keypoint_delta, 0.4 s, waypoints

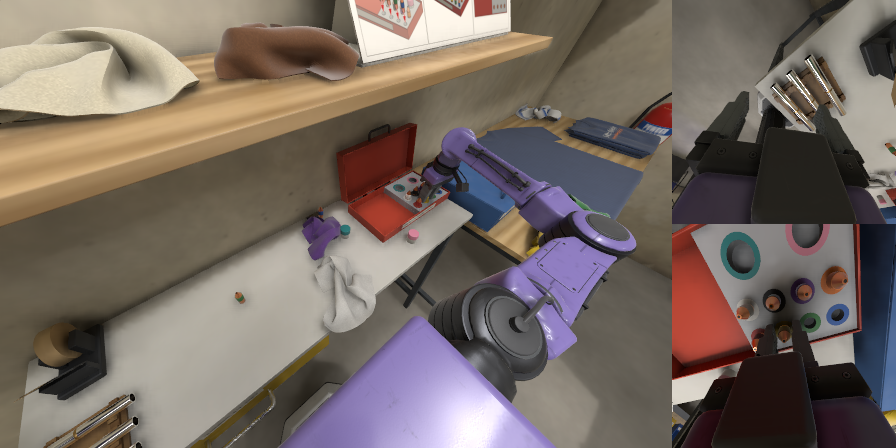R 309 506 584, -8 99 14, 87 0 50, 24. L -465 433 -101, 1 100 0, 21 0 98, 94. Base. Head -38 48. Camera 554, 0 74 67, 100 0 0

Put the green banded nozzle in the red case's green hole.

R500487500 L500500500 B500500500
